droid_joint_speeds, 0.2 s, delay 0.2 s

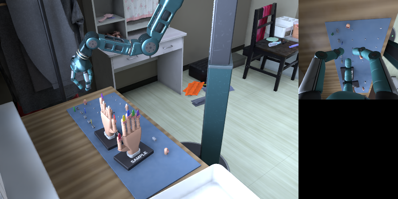R joints -27 23 87 -9 -71 -166, 524 212 152, -1 0 -100, -97 -23 1, 27, tips 0 -22 153, 19 11 152, -18 11 152. Torso joints 794. Base. Camera -41 1267 783, 19 -82 -53, -98 -20 -4

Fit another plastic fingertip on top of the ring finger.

[0.22, 0.11, -0.68, 0.08, 0.59, -0.12, 0.82, 0.000, 0.000, 0.000, 0.000, 0.000, 0.000, 0.000, 0.000, 0.000, 0.000, 0.000, 0.000, 0.00]
